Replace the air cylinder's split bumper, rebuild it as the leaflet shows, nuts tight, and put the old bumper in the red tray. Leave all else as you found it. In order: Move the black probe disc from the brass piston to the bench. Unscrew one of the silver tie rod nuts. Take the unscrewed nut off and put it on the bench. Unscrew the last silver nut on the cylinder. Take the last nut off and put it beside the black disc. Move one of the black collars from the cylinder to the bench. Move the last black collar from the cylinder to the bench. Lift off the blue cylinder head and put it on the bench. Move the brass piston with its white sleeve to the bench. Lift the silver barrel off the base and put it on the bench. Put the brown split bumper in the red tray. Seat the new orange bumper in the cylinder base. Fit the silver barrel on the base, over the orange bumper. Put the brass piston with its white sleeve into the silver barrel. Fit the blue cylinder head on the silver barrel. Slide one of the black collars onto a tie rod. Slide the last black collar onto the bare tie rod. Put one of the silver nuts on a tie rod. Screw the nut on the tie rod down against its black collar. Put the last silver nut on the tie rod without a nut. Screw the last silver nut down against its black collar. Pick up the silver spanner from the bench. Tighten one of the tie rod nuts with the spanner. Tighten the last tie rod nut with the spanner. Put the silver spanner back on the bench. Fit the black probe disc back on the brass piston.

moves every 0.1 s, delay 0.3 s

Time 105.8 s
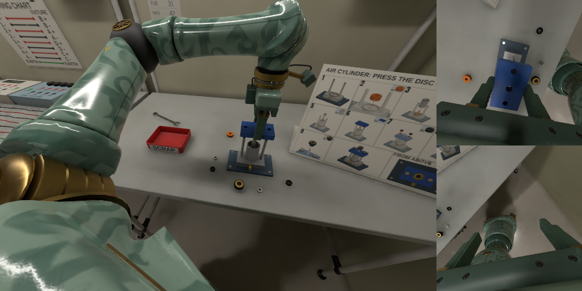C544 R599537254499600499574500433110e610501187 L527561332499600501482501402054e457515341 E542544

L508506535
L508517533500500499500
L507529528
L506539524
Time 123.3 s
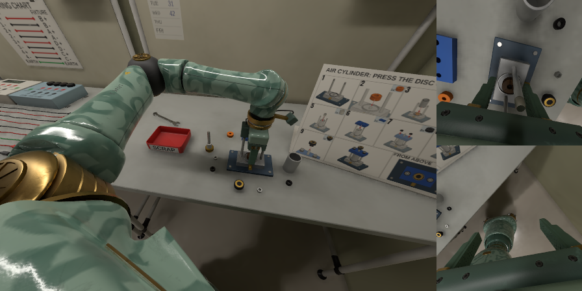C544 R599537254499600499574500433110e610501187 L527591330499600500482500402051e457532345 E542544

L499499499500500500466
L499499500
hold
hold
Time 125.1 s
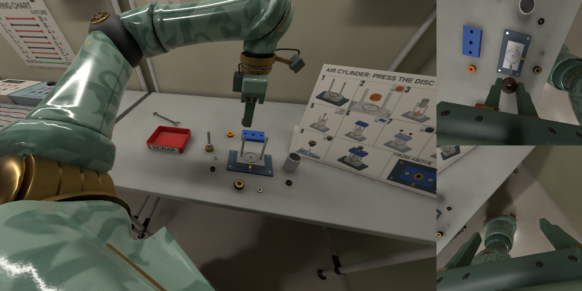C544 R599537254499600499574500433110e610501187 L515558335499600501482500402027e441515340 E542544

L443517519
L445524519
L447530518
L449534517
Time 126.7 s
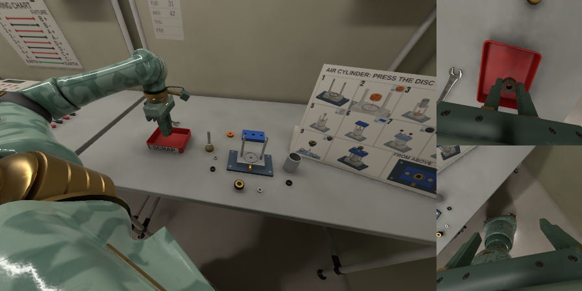C544 R599537254499600499574500433110e610501187 L454586356499600500482500402027e393543318 E542544

L500523500
L500521500
L500516499
L500508499
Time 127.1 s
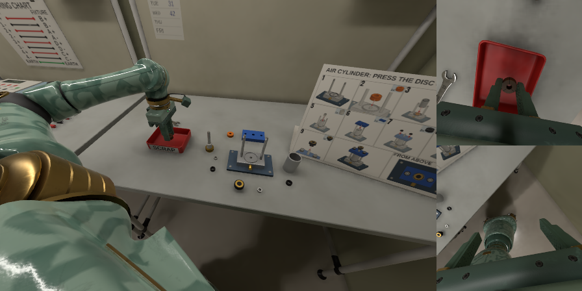C544 R599537254499600499574500433110e610501187 L454594356498600500482499402027e393543318 E542544

hold
hold
L500500500
hold
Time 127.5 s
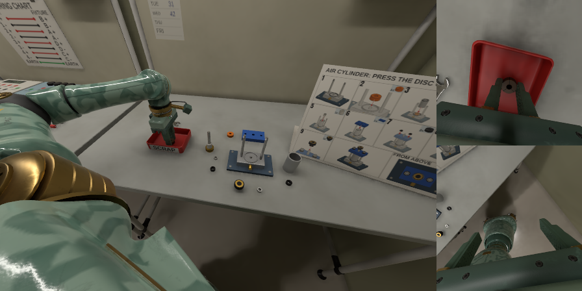C544 R599537254499600499574500433110e610501187 L454598356499600500482500402027e393543318 E542544

hold
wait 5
L500500500500500500518
hold
hold
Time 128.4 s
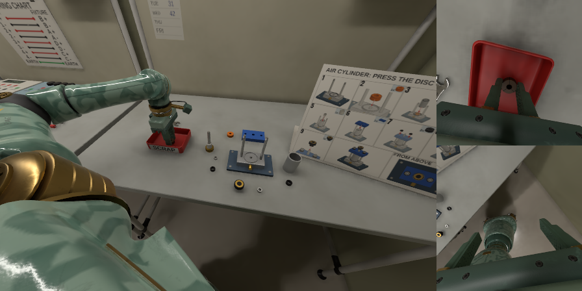C544 R599537254499600499574500433110e610501187 L454598356499600500482500402027e393543318 E542544

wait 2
L500495499
L500488499
L507480501
L517474503
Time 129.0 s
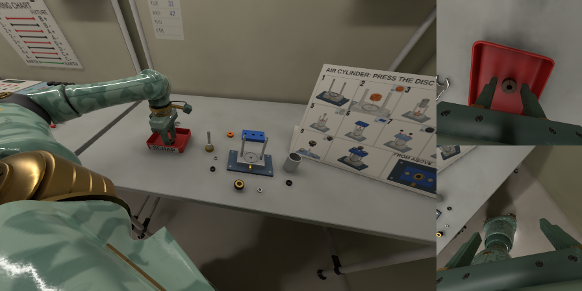C544 R599537254499600499574500433110e610501187 L454598356499600500482500402045e393543318 E542544

L530478506
L540490508
L549499510
L557503512
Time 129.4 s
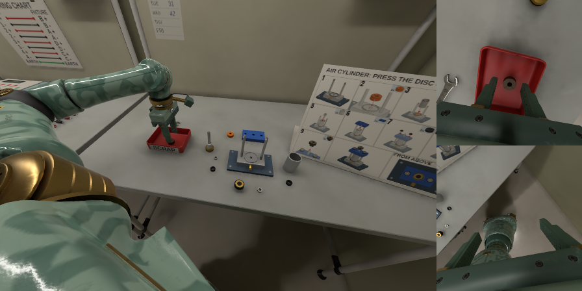C544 R599537254499600499574500433110e610501187 L457590357499600500482500402045e395542321 E542544

L562505512
L564505512501500499500e557488527
L563505513
L559504513
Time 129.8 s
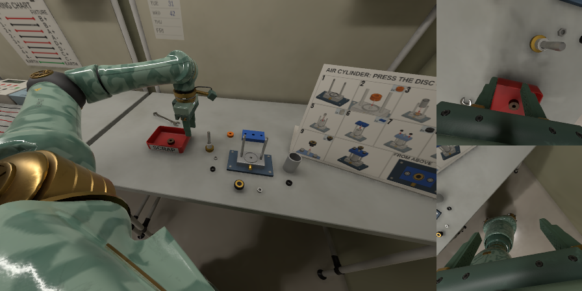C544 R599537254499600499574500433110e610501187 L477588361498600500482499402045e411536333 E542544

L548504509
L533503506
L518501504
hold
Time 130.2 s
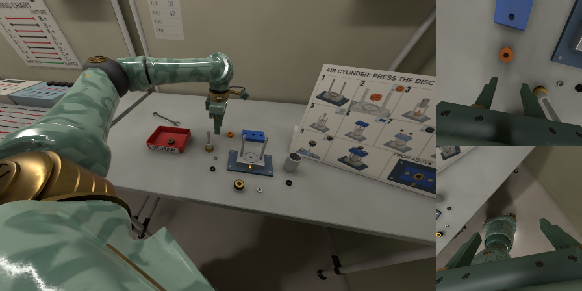C544 R599537254499600499574500433110e610501186 L506591366498600500482500402045e440532344 E542544

hold
hold
hold
L500506499
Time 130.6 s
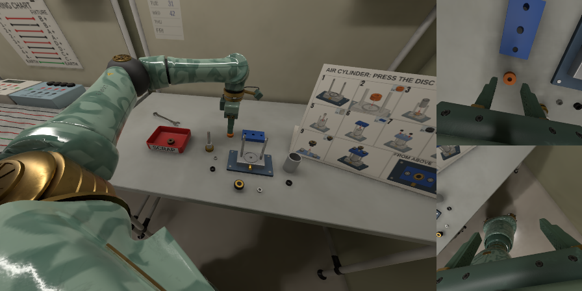C544 R599537254499600499574500433110e610501186 L513591368499600500482500402045e445533344 E542544

L499513499
L499516499
L500515499
L500509500
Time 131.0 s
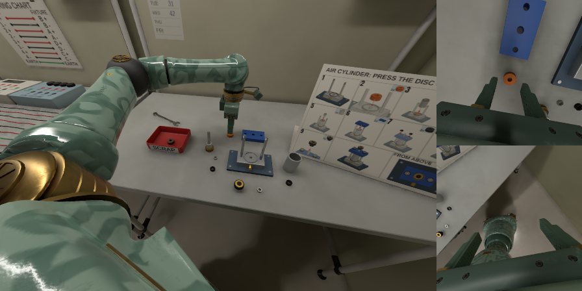C544 R599537254499600499574500433110e610501187 L513593368499600501482500402045e444534345 E542544

hold
hold
L499500499
L499500499500500500460
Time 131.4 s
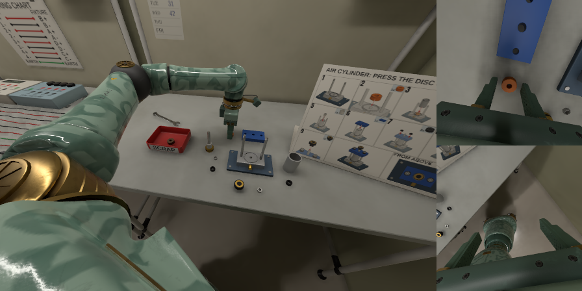C544 R599537254499600499574500433110e610501186 L513598368499600501482500402045e445536345 E542544

L499500499500500500460
L500499500500500500474
L500499500
hold
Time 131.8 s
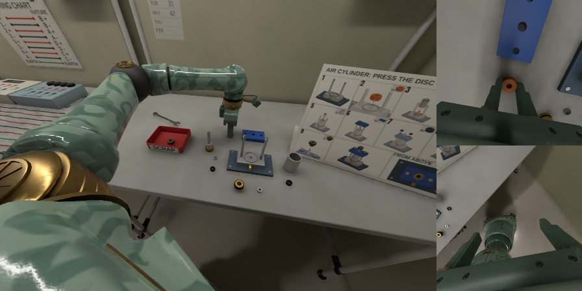C544 R599537254499600499574500433110e610501187 L513599368499600501482500402027e444536345 E542544

hold
L501492496
L503483491
L506469484
L508456478
L510448474
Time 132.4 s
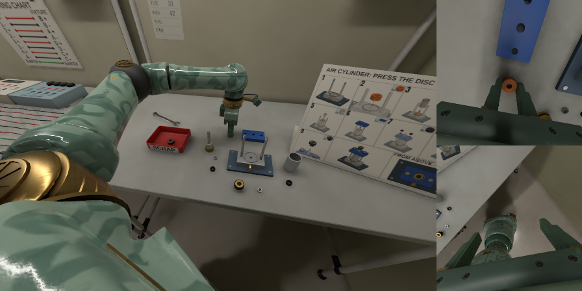C544 R599537254499600499574500433110e610501186 L513595366499600501482501402027e444534345 E542544

L510446472e508468495
L511450471e509467493
L511457470e510470492
L513469466
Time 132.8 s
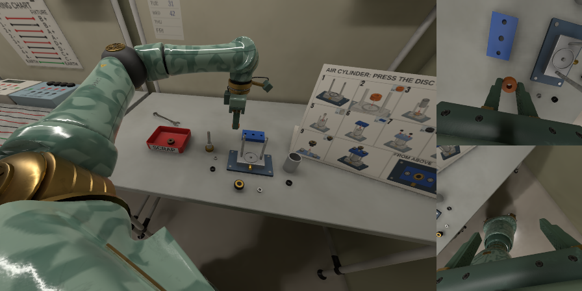C544 R598536254499600499574500433110e610501186 L517575356499600501482501402027e446523343 E542544

L515483461
L516495461
L513508464
L509522475
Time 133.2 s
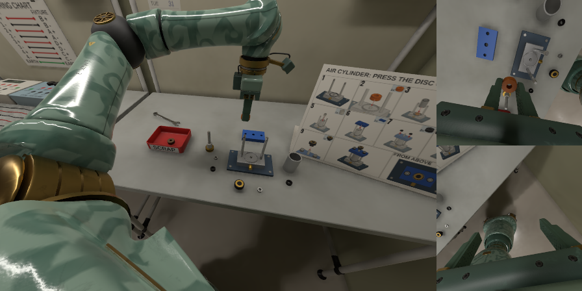C544 R598537254499600499574500433110e610501186 L523562342499600501482501402027e451513340 E542544

L505534486
L502544494
L501546498
L500537499
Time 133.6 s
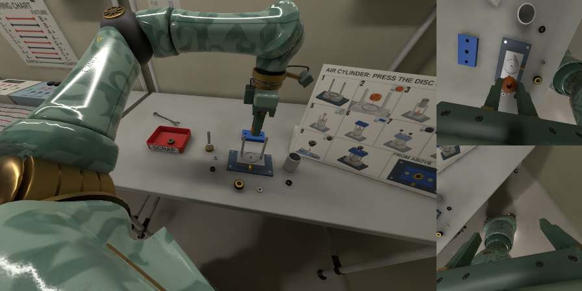C544 R599537254499600499574500433110e610501187 L527570331498600501482501402027e456515341 E542544

L499524500
L499511500
hold
hold
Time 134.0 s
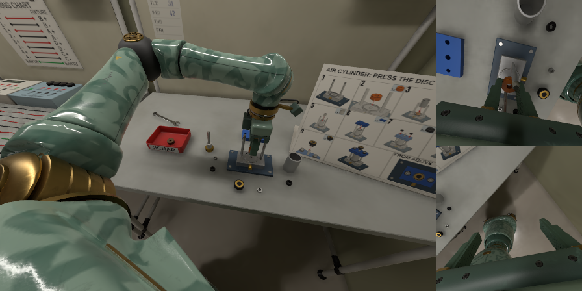C544 R598537254499600499574500433110e610501186 L527586330499600501482500402027e457524343 E542544

L499500499
L499501500
L499503500
L500503500
L500504499
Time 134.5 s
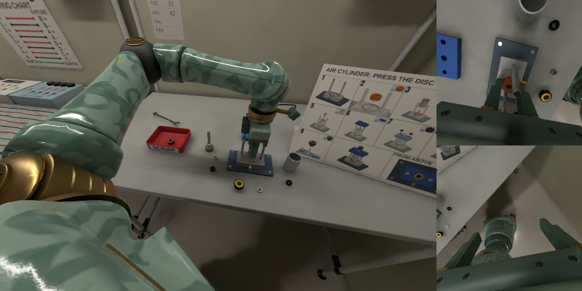C544 R599537254499600499574500433110e610501187 L527587330499600501482501402027e456524343 E542544

L499504499
L499504500
L499504500
L500504500
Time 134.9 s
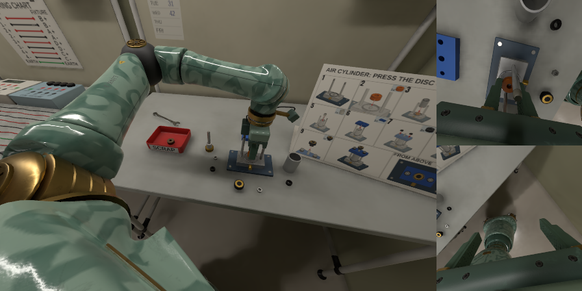C544 R599537254499600499574500433110e610501187 L527589330499600501482500402027e457525344 E542544

L500504499
L500503499
L500501500500500499500
hold
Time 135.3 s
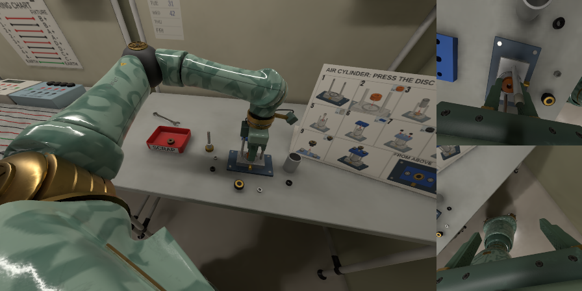C544 R599537254499600499574500433110e610501186 L527591330499600501482500402027e457527344 E542544

hold
L500500500
hold
hold
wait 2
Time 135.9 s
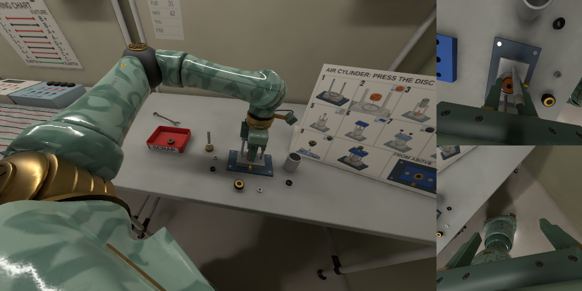C544 R599537254499600499574500433110e610501187 L527591330500600501482500402027e456527344 E542544

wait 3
L500500500500500500530
hold
hold
L499499499
hold
hold
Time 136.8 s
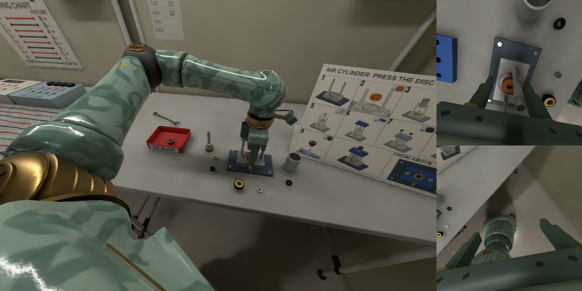C544 R599537254499600499574500433110e610501186 L527591330499600500482500402057e456527344 E542544

L500498500
L501493499
L505487498
L513486497
L523488495
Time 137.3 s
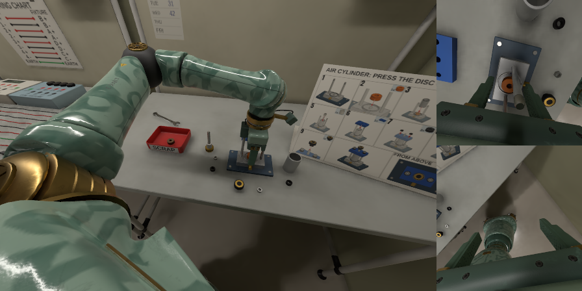C544 R599537254499600499574500433110e610501186 L527591330499600500482500402057e456526344 E542544

L536490493
L547491491
L552492489
L549492490
